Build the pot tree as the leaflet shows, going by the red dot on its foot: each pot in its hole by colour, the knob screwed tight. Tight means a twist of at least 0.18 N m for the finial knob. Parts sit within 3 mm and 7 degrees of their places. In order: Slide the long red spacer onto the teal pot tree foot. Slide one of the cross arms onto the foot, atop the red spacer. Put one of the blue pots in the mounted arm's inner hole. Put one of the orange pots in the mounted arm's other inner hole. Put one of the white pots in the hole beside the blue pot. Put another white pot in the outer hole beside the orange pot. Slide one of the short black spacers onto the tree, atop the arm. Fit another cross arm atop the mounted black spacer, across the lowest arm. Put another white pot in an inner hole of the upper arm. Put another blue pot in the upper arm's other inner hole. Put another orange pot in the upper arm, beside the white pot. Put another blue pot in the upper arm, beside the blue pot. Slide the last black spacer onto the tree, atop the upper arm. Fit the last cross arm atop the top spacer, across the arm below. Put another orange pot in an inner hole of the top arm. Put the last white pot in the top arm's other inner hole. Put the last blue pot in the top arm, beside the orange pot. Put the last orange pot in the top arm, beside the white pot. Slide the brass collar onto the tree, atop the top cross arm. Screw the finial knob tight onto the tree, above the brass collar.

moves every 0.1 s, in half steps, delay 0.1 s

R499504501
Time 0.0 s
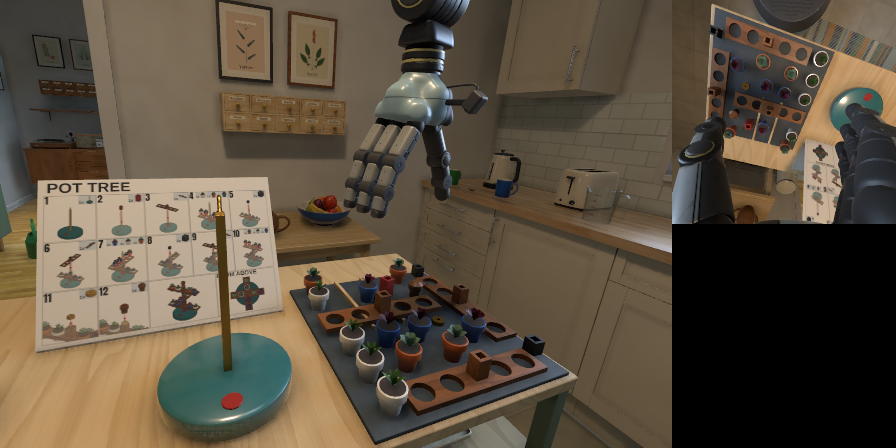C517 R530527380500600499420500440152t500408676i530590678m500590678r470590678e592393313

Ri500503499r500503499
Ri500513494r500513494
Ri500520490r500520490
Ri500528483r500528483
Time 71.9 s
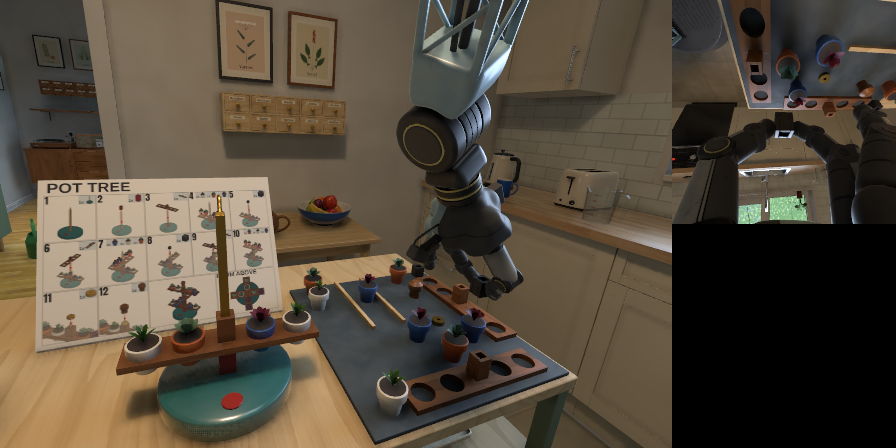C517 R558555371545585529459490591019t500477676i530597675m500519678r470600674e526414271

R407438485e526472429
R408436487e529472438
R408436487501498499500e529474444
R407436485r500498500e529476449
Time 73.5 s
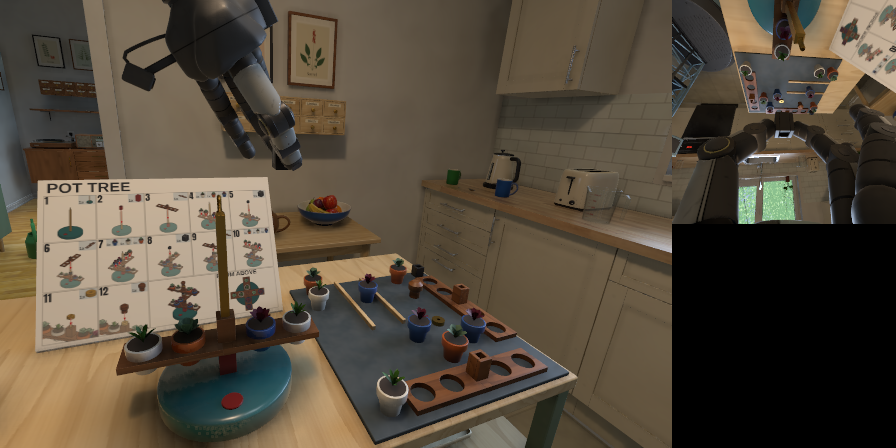C517 R478508355545584531456491590019t500477676i530594676m500519678r470595676e519421255

R421518488
R451530496
R476534498
R493530501t500509497m500486495
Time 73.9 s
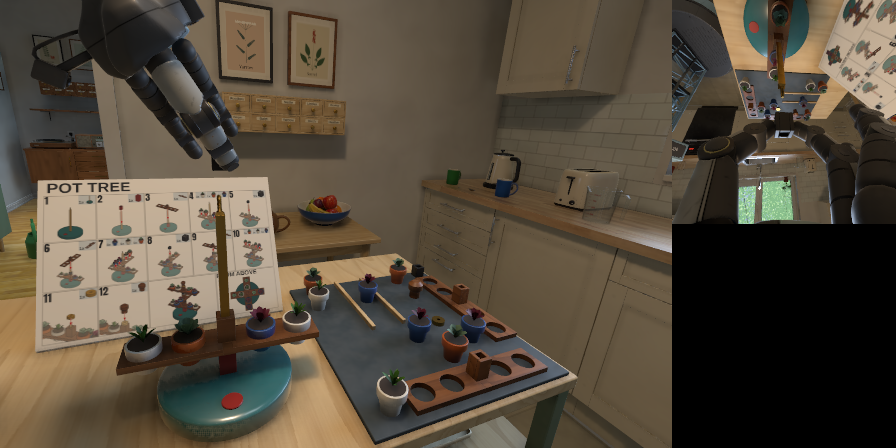C517 R464512352545584530457491590019t500477676i530594676m500519678r470595676e513428257

R497520503t500506498m500490497r500499501
Rt500505499i500503499m500493498r500502499
R497506503i500505498r500504498
Ri500506497m500492497r500506497
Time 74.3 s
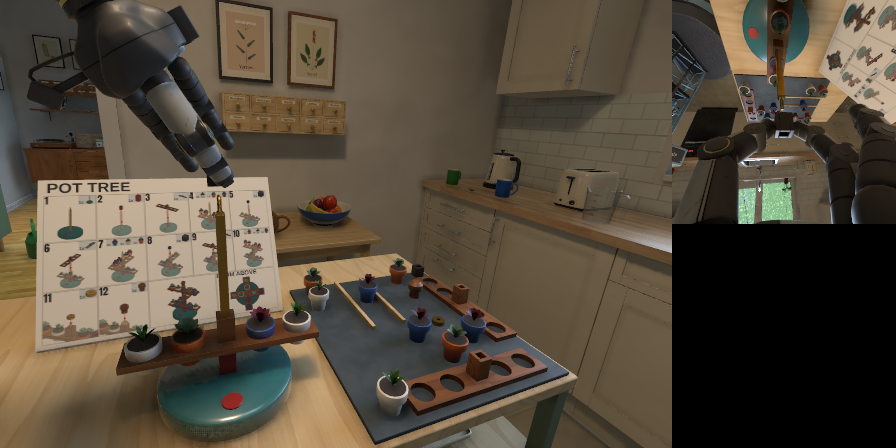C517 R464515352545584530457491590020t500476676i530596676m500519678r470595676e512429257

Ri500505498r500505498
hold
hold
R499514504499498499500i500501499r500501499
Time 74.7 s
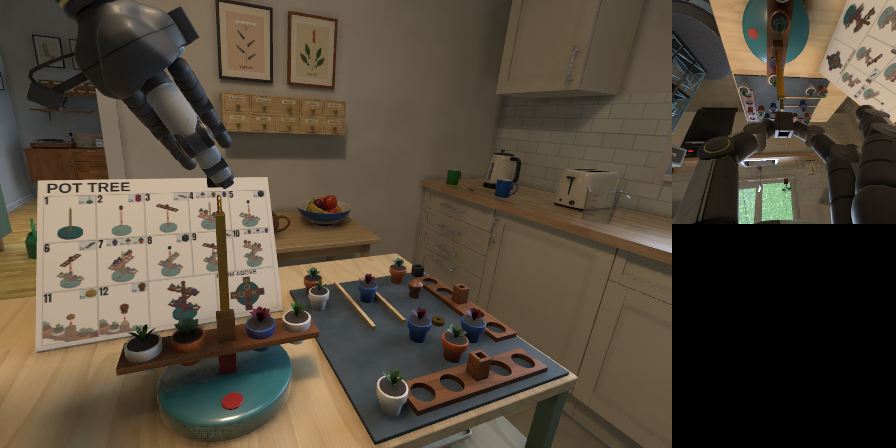C517 R464515352545584530456491590020t500476676i530602673m500519678r470601673e512429257

R500526506497496497500
R499536504497496497500
R497540503
R497544503
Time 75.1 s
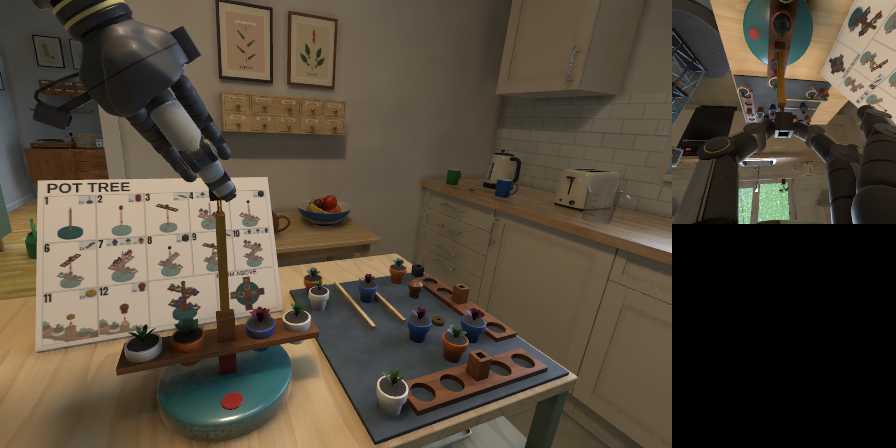C517 R464522353545584530454493589020t500476676i530602672m500519678r470602672e511431258

R497546503
R499554501e500504475
R499566501
R496586501
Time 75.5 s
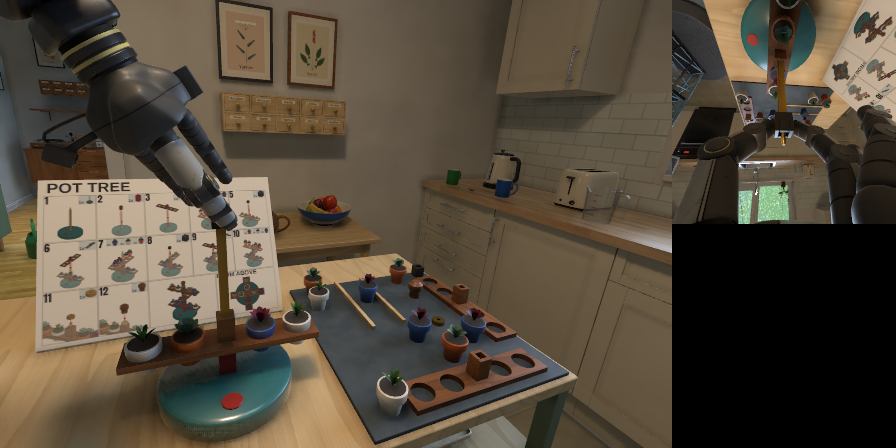C517 R464532352545584530454493589020t500476676i530602672m500519678r470602672e508436258

R497604503
R497614503t500506498
R497610500t500507497i500498502m500491497r500498501
R499582501t500508497i500495503m500489496r500496503e489520480
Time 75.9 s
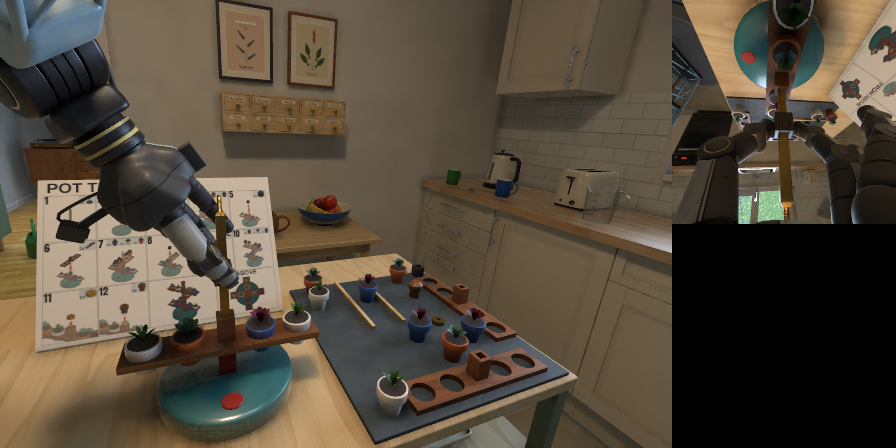C517 R464556352546584530455493589019t500476676i530602673m500519678r470601673e501446259

R499552501t500509497i500494503m500487496r500495503
R499528501t500510497i500496502m500486495r500495503
R497518503t500507498i500496501m500490497r500496502
Rt500505498i500500499m500493497r500499500
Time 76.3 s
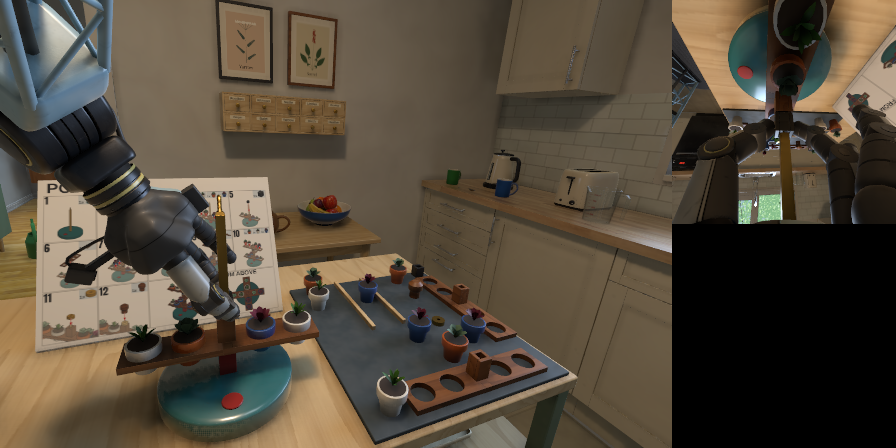C517 R464561352545584530454493589019t500477676i530596676m500519678r470596676e499450259

Ri500502499m500492497r500503499
Rt500507498i500503499m500490497r500502499
Ri500500501m500489496r500501500
R499504501t500509497i500498501m500488496r500498501
Ri500497501r500497501
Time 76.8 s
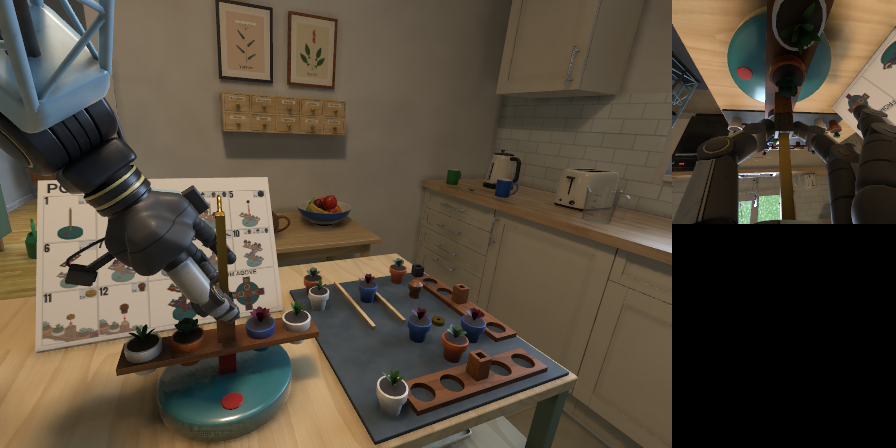C517 R464561352545584530454493589019t500476676i530598675m500519678r470598675e499450259

hold
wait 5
Ri500499501
R497504503499500501500t500504499i500499500m500494498
Rt500499500i500500499m500500501
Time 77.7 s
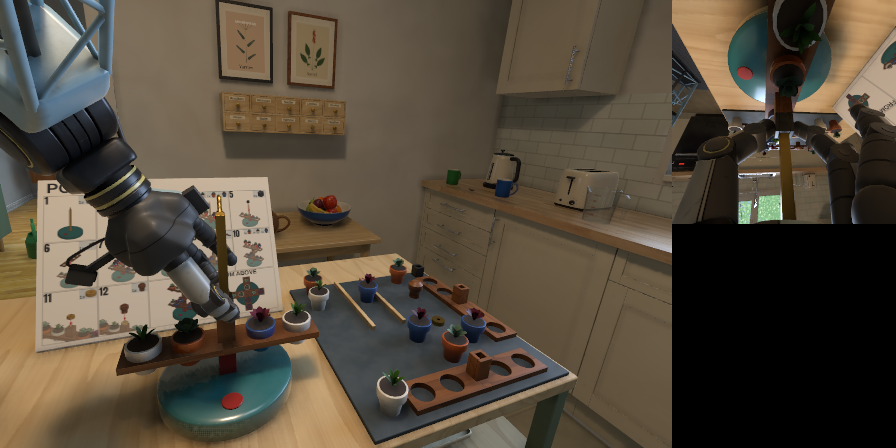C517 R464561352545584530454493589019t500477676i530595676m500519678r470595676e500450259

R497504503497500503500i500501500m500501500
Rt500499500i500501500
R497502503500500503500t500499500m500501499
R490496499t500498500
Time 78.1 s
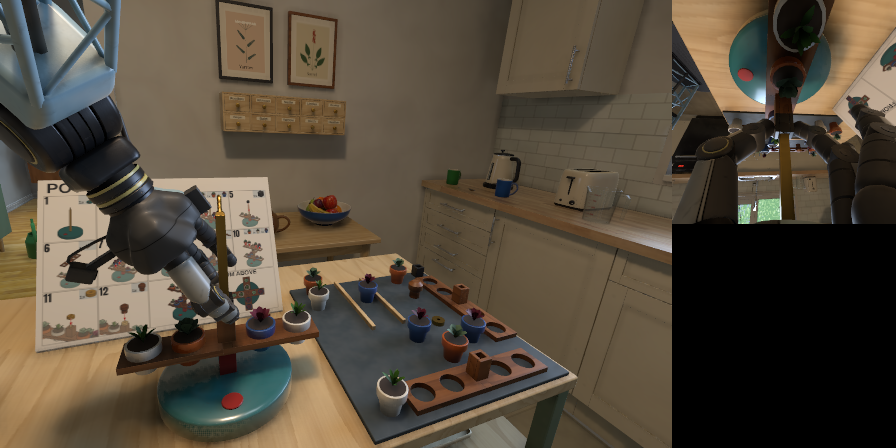C517 R464561352543585529454493589023t500475676i530595676m500521678r470595676e500449260

R476482493t500494500i500503498m500506500r500504498
R459470487t500491500i500516492m500509500r500515492
R441452486t500491500i500520488m500510500r500520489
R431440493t500495500i500519488r500520488
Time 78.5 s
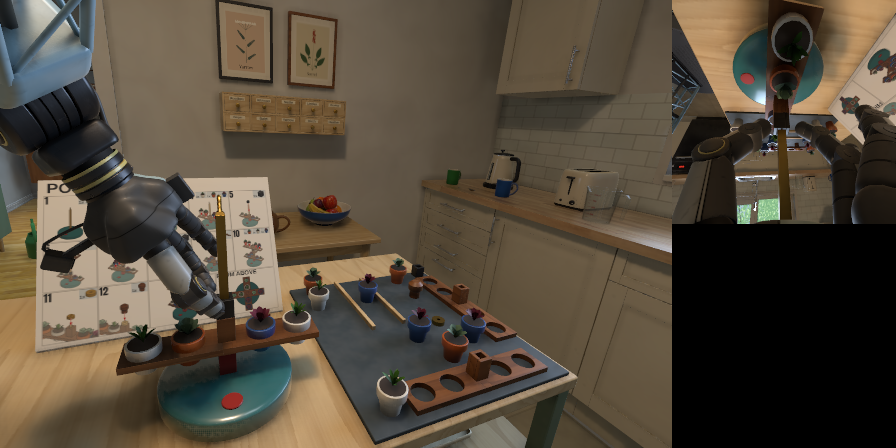C517 R454553349543585530454492589040t500467676i530611668m500530678r470611668e500448259

R442438529i500514490r500515489
R463450568497502500500i500510492r500510492
R491466596i500506495
R511478608497502503500i500503497r500505496
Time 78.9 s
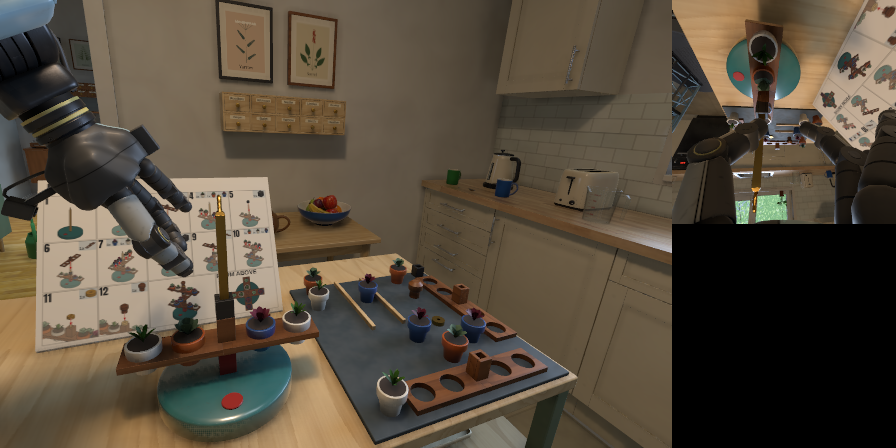C517 R449543363543586528455493589043t500466676i530623658m500532678r470622659e499451270

R529486606i500502498r500503497e515478544
R541492603497500503500e518474538
R553500596497500503500r500502498e521468530
R565502591499502504500r500504496e525458523
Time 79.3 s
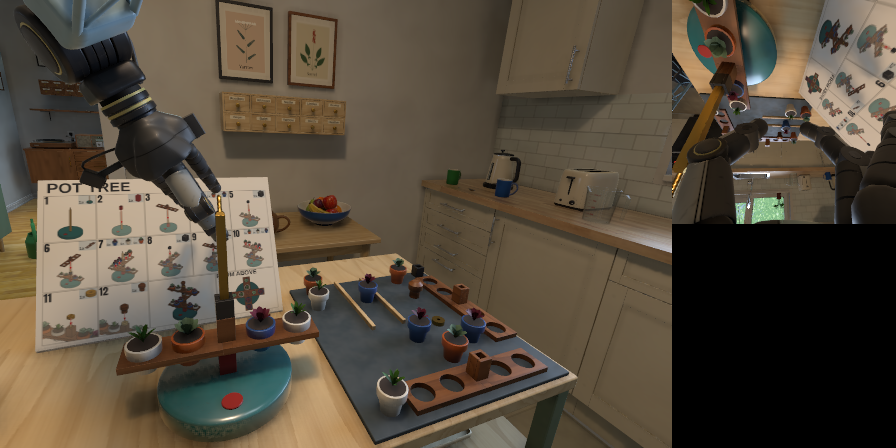C517 R457541381542587526456494589043t500466676i530624657m500532678r470622660e501451284

R577506578499502504500
R587512563
R595516550499500501500
R597518539497500503500
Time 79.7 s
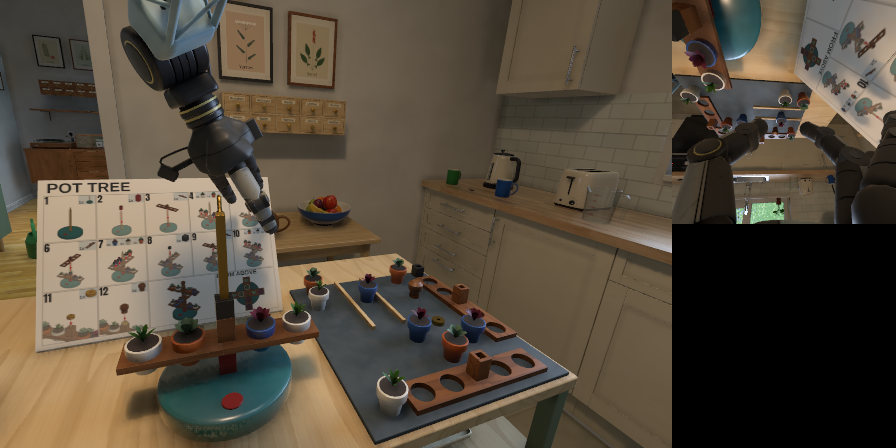C517 R475543394540588525457495590043t500466676i530624657m500532678r470622660e506444290

R602520529497502503500
R605522523e534440483
R605522517499502501500e534444483
R603524513497502503500e535444487
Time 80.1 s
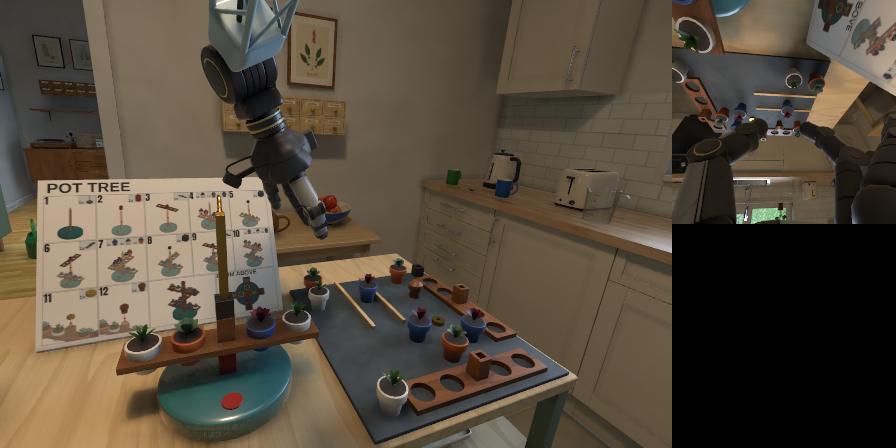C517 R497546399539589523458495591043t500466676i530624657m500532678r470622660e512436292

R606524513
R606524513499500501500
R605526512497502503500
R603528513
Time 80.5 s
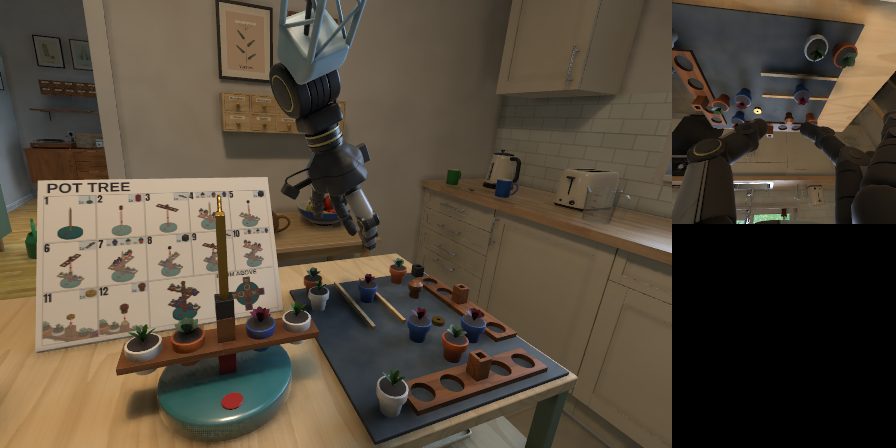C517 R519551401537591521459496591043t500466676i530624657m500532678r470622660e518429295

R605530515496502501500
R602530517
R602530523497500503500
R602530529e541474530
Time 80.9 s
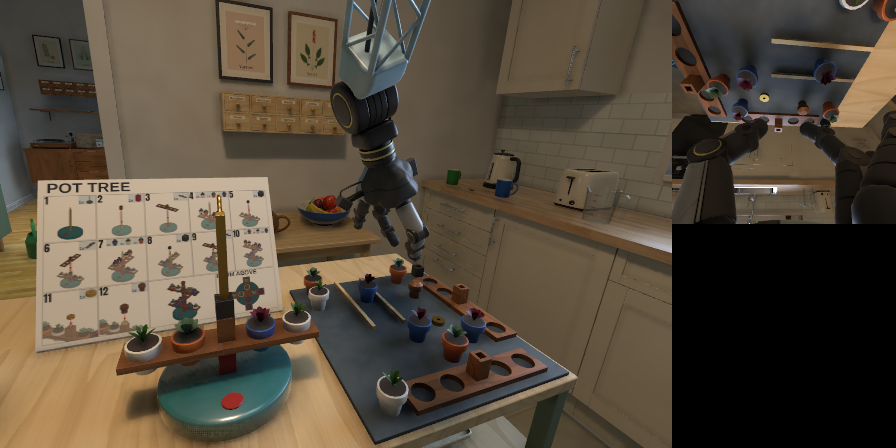C517 R544558405535592518459497591043t500466676i530624657m500532678r470622660e525425303

R600530536499502501500e539482537
R596534540499502501500e539486545
R592538544499502501500
R587542546
